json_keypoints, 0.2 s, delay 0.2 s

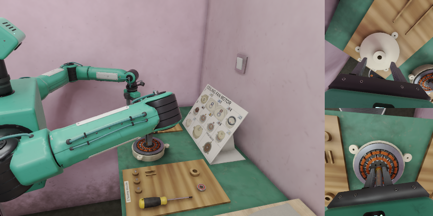R 576 77 62, -1 1 -100, 0 100 1, 22. L 602 373 113, -1 0 -100, 26 -97 0, 70. Base. Camera 207 -744 651, 43 80 -41, 88 -47 2
{"right": {"points": [576.8, 75.9, 182.3, 576.1, 56.2, 62.1, 576.3, 97.9, 62.5]}, "left": {"points": [603.6, 373.2, 233.4, 613.8, 329.6, 113.3, 590.8, 416.6, 113.5]}, "base": [0.0, 0.0, 0.000]}

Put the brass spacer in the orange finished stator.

{"right": {"points": [577.0, 76.0, 181.3, 576.1, 50.8, 61.1, 576.4, 103.5, 61.5]}, "left": {"points": [604.2, 373.3, 232.9, 614.3, 329.6, 112.9, 591.3, 416.6, 113.0]}}
